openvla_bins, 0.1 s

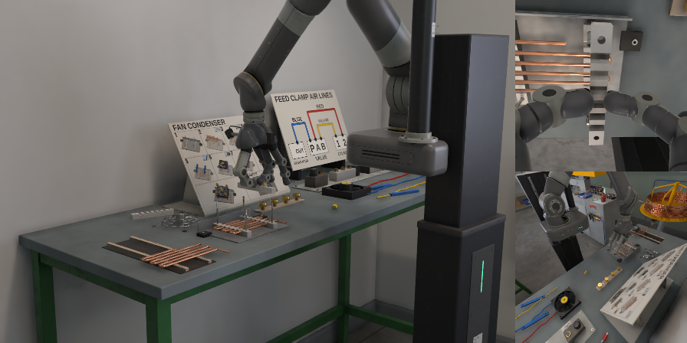R -2 36 1719, 4 97 22, 66 -19 73, 8, tips 0 -19 158, 30 97 176, 0 13 161, -30 94 176. Base. Camera 466, 0 -98 -18

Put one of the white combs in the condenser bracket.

129 132 125 128 128 128 0 128 128 128 128 128 128 128 128 128 128 128 128 128 128 128
